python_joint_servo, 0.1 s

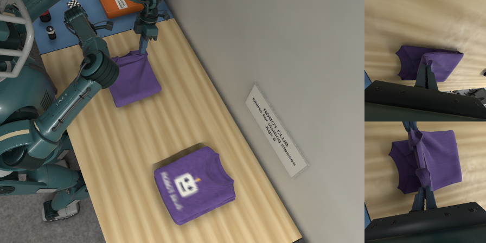R joints 119 -17 -103 87 -75 88 93, 354 120 93, 29 -24 -93, 6 -96 26, 6. L joints 99 30 -95 72 -61 94 -135, 507 129 93, -26 -25 -93, 7 -97 24, 3. Torso joints 257. Base. Camera 252 -684 1134, 25 40 -88, 93 -36 10
right.servo_j([2.075, -0.297, -1.793, 1.515, -1.309, 1.539, 1.621])
right.gripper.move(0.006)
left.servo_j([1.726, 0.524, -1.653, 1.257, -1.068, 1.633, -2.358])
left.gripper.move(0.003)
torso.move(0.257)
base.move(0.000, 0.000, 0.000)

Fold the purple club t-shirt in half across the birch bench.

right.servo_j([2.044, -0.366, -1.821, 1.448, -1.318, 1.538, 1.617])
right.gripper.move(0.005)
left.servo_j([1.693, 0.572, -1.654, 1.285, -1.081, 1.606, -2.391])
left.gripper.move(0.000)
